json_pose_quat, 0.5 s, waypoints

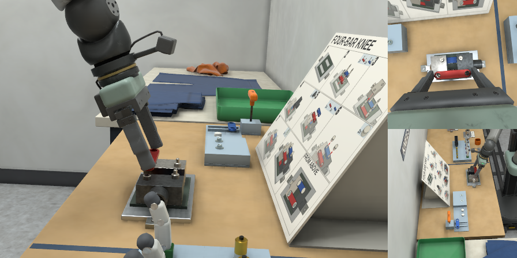R 196 -385 78, 1 -39 -92, -100 -1 -1, 93. Camera -444 -470 282, 97 3 -25, 4 -100 4
{"arm": {"position": [0.196, -0.385, 0.078], "rotation": [0.139, 0.695, -0.691, 0.144], "gripper": 0.093}}

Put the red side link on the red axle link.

{"arm": {"position": [0.196, -0.384, 0.063], "rotation": [0.139, 0.696, -0.690, 0.144], "gripper": 0.088}}
